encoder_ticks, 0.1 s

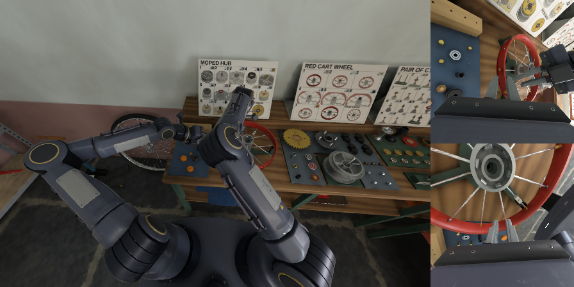R joints -50 77 -79 68 60 101 57, 500 -17 114, -33 17 -93, -89 -37 25, 16. L joints 53 58 77 113 -71 35 54, 503 87 126, 39 -64 -66, -10 -75 66, 18. Torso joints 480. Base. Head 5 52. Camera 48 9 679, 61 5 -79, 9 -100 0
1480,2929,1155,2816,2730,3194,2693,16,2653,2707,2920,3336,1244,2443,2666,18,480,0,0,2048,2105,2639

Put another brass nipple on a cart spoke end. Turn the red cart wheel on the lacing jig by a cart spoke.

1486,2910,1131,2818,2778,3152,2831,16,2648,2738,2934,3264,1353,2506,2726,18,480,0,0,2048,2105,2639
